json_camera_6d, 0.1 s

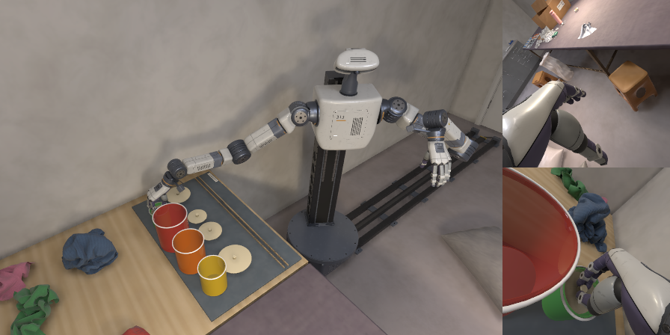R -429 192 1615, -8 78 62, -88 23 -41, 7, tips 15 32 123, 24 52 125, 7 55 125, -10 43 56, -22 42 51. L 716 27 1411, 2 78 62, -4 -62 78, 96, tips 15 12 123, 21 -106 124, 4 -106 125, -13 -107 122, -28 -104 102. Base. Camera 1253, -2 -78 -62
{"right": {"position": [-0.429, 0.192, 1.615], "rotation": [0.467, 0.579, -0.668, -0.880, 0.234, -0.413], "gripper": 0.007, "thumb": [0.015, 0.032, 0.123], "index": [0.024, 0.052, 0.125], "middle": [0.007, 0.055, 0.125], "ring": [-0.010, 0.043, 0.056], "little": [-0.022, 0.042, 0.051]}, "left": {"position": [0.716, 0.027, 1.411], "rotation": [-0.999, 0.042, -0.022, -0.043, -0.620, 0.784], "gripper": 0.096, "thumb": [0.015, 0.012, 0.123], "index": [0.021, -0.106, 0.124], "middle": [0.004, -0.106, 0.125], "ring": [-0.013, -0.107, 0.122], "little": [-0.028, -0.104, 0.102]}, "base": [0.000, 0.000, 0.000]}

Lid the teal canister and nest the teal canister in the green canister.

{"right": {"position": [-0.428, 0.191, 1.616], "rotation": [0.467, 0.579, -0.668, -0.880, 0.233, -0.414], "gripper": 0.000, "thumb": [0.017, 0.044, 0.119], "index": [0.022, 0.047, 0.123], "middle": [0.006, 0.048, 0.121], "ring": [-0.010, 0.043, 0.056], "little": [-0.022, 0.042, 0.051]}, "left": {"position": [0.716, 0.027, 1.411], "rotation": [-0.999, 0.042, -0.022, -0.043, -0.619, 0.784], "gripper": 0.096, "thumb": [0.015, 0.012, 0.123], "index": [0.021, -0.106, 0.124], "middle": [0.004, -0.106, 0.125], "ring": [-0.013, -0.107, 0.122], "little": [-0.028, -0.104, 0.102]}, "base": [0.000, 0.000, 0.000]}
